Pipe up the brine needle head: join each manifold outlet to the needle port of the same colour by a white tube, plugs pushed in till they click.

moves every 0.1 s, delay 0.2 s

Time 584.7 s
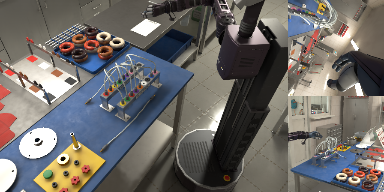C546 R500677579408521534462483409028t513519604i520560605m505560606r492533555l482533550e608673614

B502504498
B505510496
B507515494
B510521492
B512526490
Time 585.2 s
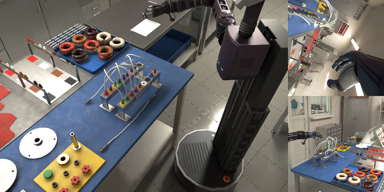C546 R500677578409521535461483410028t513519604i520560605m505560606r492533555l482533550e608673613

B515531488
B517535487
B519539485
B521544483
B523548481
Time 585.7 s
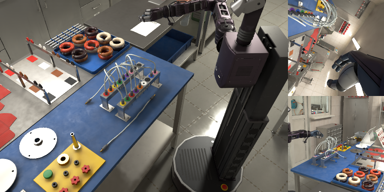C546 R497676566410521539457483411028t513519604i520560605m505560606r492533555l482533550e606673599

B525552479
B528556478
B529559477
B530562476
B531564475
